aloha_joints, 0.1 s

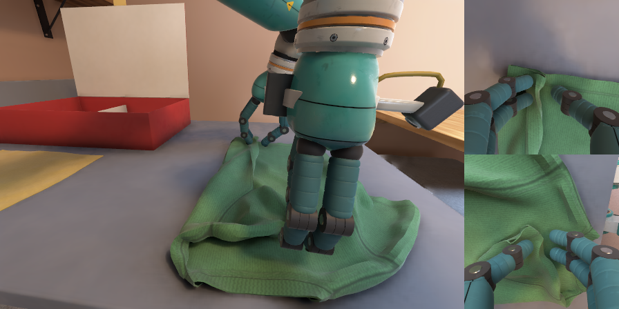R joints 134 45 -111 125 -84 52 102, 358 -29 830, 0 6 -100, -100 0 0, 18, tips 0 -18 146, 12 17 147, -12 17 147. L joints 120 18 -102 48 -87 79 -33, 646 16 825, 20 26 -95, 5 -97 -25, 20, tips 0 19 146, 12 -18 147, -12 -17 147. Torso joints 401. Base. Head 8 22. Camera 190 13 965, 92 13 -37, 14 -99 0
[2.093, 0.313, -1.773, 0.838, -1.511, 1.373, -0.573, 0.16, 0.000, 0.019, 0.146, 0.012, -0.018, 0.147, -0.012, -0.017, 0.147, 2.344, 0.778, -1.931, 2.182, -1.473, 0.908, 1.776, 0.14, 0.000, -0.018, 0.146, 0.012, 0.017, 0.147, -0.012, 0.017, 0.147, 0.401, 0.000, 0.000, 0.000, 0.138, 0.384]

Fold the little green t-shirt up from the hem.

[2.085, 0.361, -1.747, 0.897, -1.505, 1.322, -0.562, 0.21, 0.000, 0.023, 0.145, 0.012, -0.021, 0.147, -0.012, -0.022, 0.147, 2.347, 0.766, -1.929, 2.172, -1.454, 0.925, 1.770, 0.21, 0.000, -0.022, 0.145, 0.012, 0.021, 0.146, -0.012, 0.021, 0.147, 0.401, 0.000, 0.000, 0.000, 0.139, 0.384]
